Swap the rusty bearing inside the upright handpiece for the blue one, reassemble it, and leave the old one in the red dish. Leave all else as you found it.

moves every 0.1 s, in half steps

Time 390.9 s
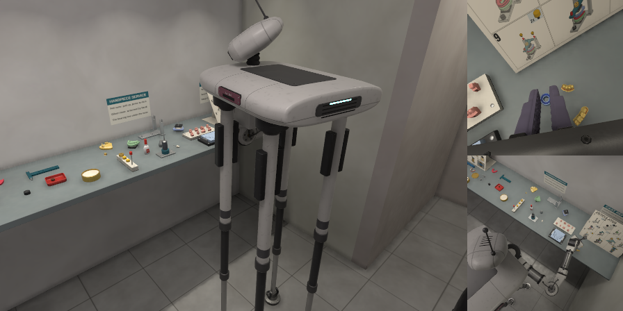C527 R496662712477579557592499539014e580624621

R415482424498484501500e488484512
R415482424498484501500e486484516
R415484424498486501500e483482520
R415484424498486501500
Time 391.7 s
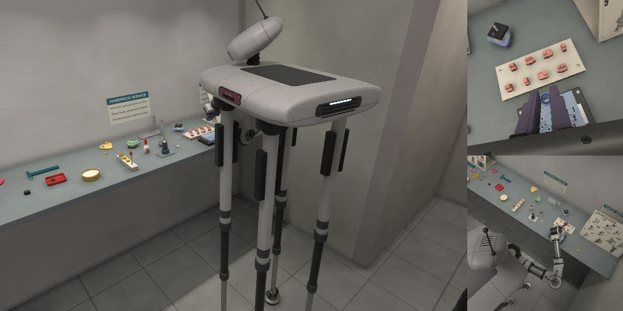C527 R461655679464579550582501557014e570617631

R415486424501484502500e452478539
R415486424501484502500e443478542
R415486422499484503500e436480543
R415486422500484504500
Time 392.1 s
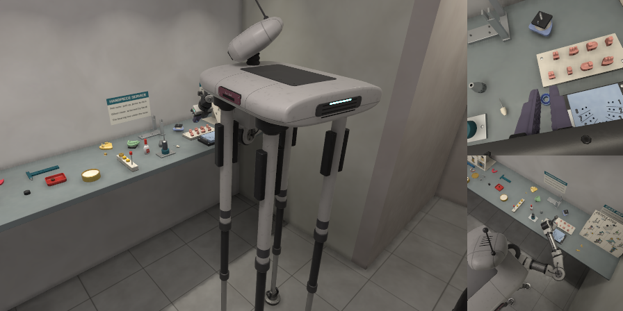C527 R443652663458578546575502566014e558612639

R415488424502484504500
R415490424504482503500
R415490422504480503500
R415490422503480505500e412482530
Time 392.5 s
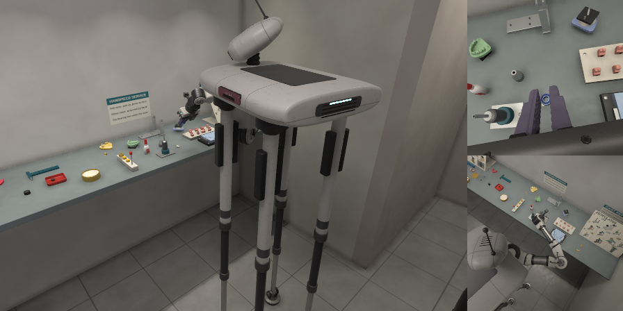C527 R427650648451576542567502574014e541609648

R415492424504478507500e414486525
R415496424506474508500e414492520
R426500432509472509500
R447506451509472509500
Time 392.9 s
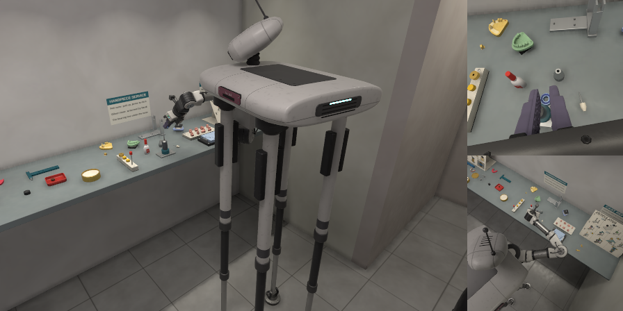C527 R407648630440572535551501586014e523607652

R471512472506478508500
R488518490503488505500
R496516497501494502500
hold
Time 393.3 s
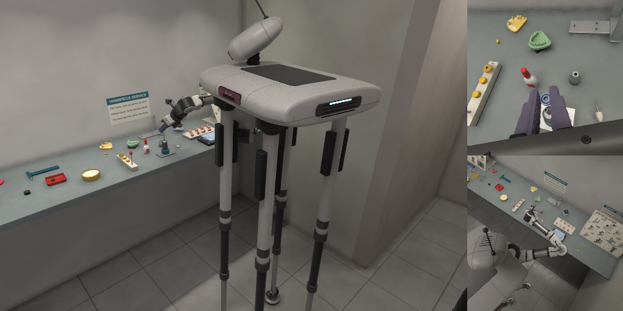C527 R403651626433568530542500591014e522611653

R500502500
hold
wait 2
R504502496
R509506491
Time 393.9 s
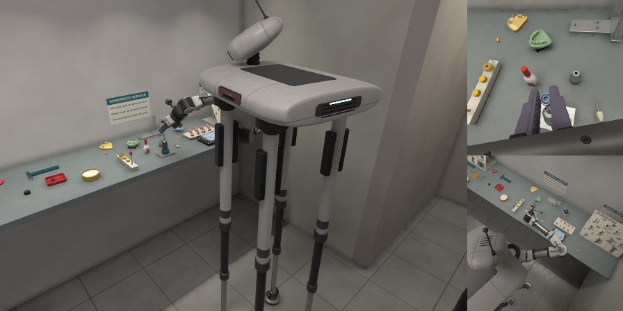C527 R404652626433568530541500591014e522611653

R509506491
R507504492
R506504495
R503504496
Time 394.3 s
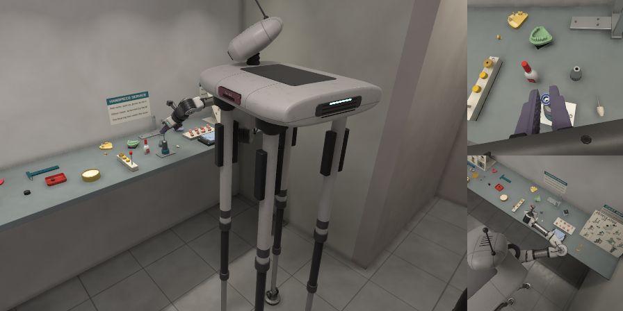C527 R405653624433568530541500591014e522611653

R502506499
R500508500
R500510500
R500514500
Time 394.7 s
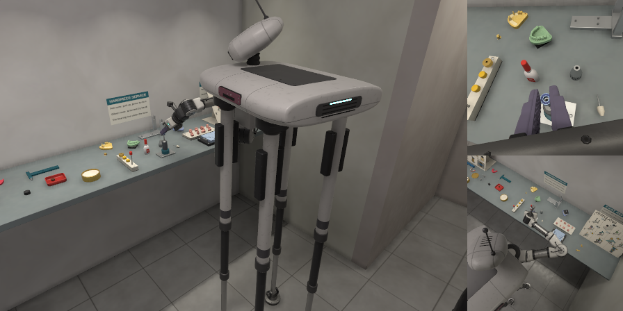C527 R405654624433568530541500591014e523612653

R500520500
R500524500
R500530500
R500532500
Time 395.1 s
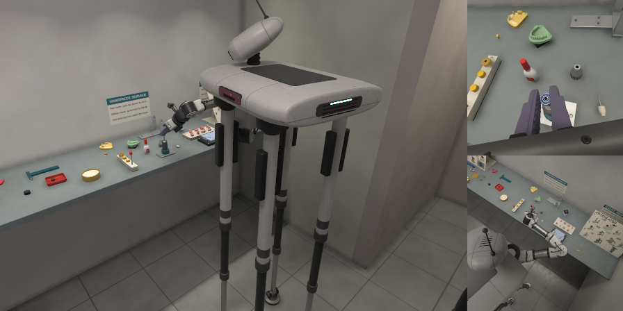C527 R405655624432567531541500591014e523614654

hold
hold
hold
R500528500
R500540500
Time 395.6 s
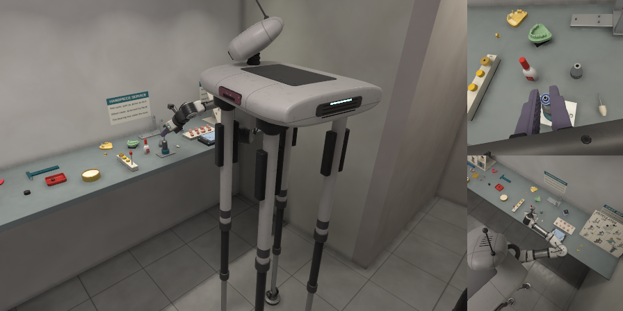C527 R405657624432567531541500591014e523615654

R499546498
R499544498
R500538500
R500532500
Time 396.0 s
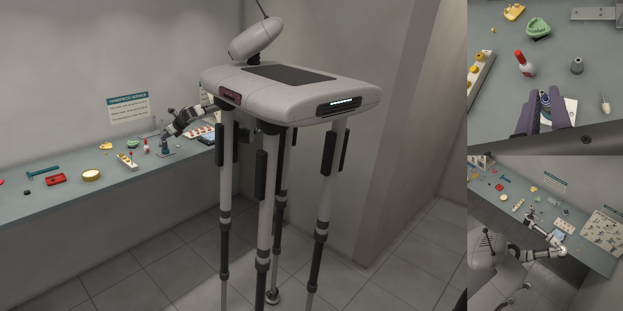C527 R405662624432567531541500591014e522618654

hold
hold
hold
R500516500496500496528
R500508500
